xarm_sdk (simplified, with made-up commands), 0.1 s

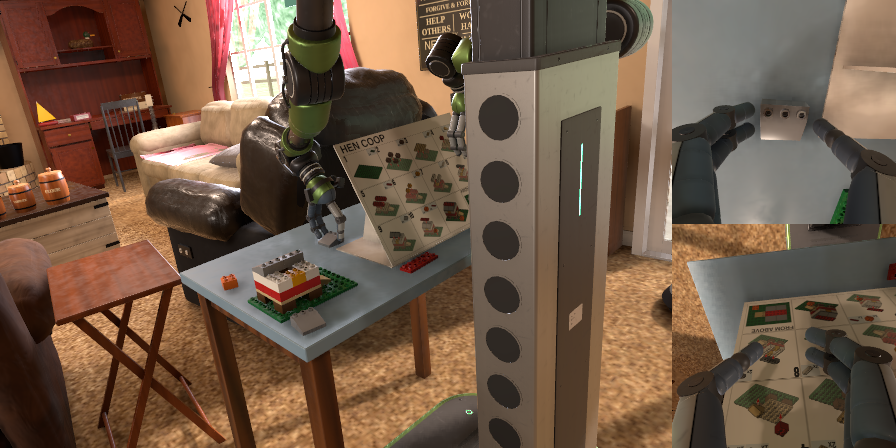R 223 -280 196, -1 0 -100, 0 100 0, 42, tips 0 -30 145, 12 30 146, -12 29 147. L 437 25 26, -7 -7 -99, -100 1 7, 59, tips 0 39 145, 12 -37 146, -12 -38 146. Base. Camera -513 735 462, 75 -58 -33, -64 -76 -13
right.set_servo_cartesian([222.8, -279.9, 196.5, -180.0, -0.3, 180.0])
right.set_gripper_position(286)
right.move_thumb(0.0, -30.0, 145.1)
right.move_index(11.5, 29.6, 146.4)
right.move_middle(-11.5, 29.4, 146.9)
left.set_servo_cartesian([436.6, 25.2, 25.9, 175.7, -3.9, -90.3])
left.set_gripper_position(397)
left.move_thumb(0.0, 38.6, 145.4)
left.move_index(11.5, -37.3, 146.5)
left.move_middle(-11.5, -37.5, 146.4)
base.move(0.0, 0.0, 0.0)

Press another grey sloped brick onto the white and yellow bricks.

right.set_servo_cartesian([222.7, -279.9, 196.5, -180.0, -0.3, 180.0])
right.set_gripper_position(287)
right.move_thumb(0.0, -29.8, 145.0)
right.move_index(11.5, 29.1, 147.1)
right.move_middle(-11.5, 29.3, 147.0)
left.set_servo_cartesian([436.5, 24.6, 20.2, 175.8, -4.0, -90.3])
left.set_gripper_position(402)
left.move_thumb(0.0, 39.2, 145.4)
left.move_index(11.5, -37.8, 146.6)
left.move_middle(-11.5, -38.1, 146.5)
